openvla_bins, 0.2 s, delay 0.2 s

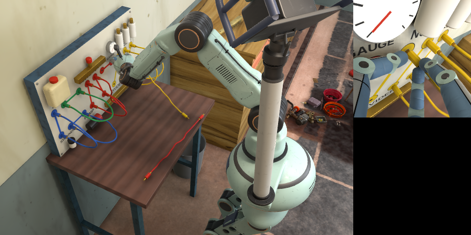R -245 -266 1531, -29 -45 84, 95 0 33, 21, tips 0 -15 146, 3 18 152, -13 18 152. Base. Camera 1948, 1 -72 -70

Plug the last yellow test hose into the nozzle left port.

131 130 126 128 128 128 41 128 128 128 122 128 131 128 126 128 128 128 128
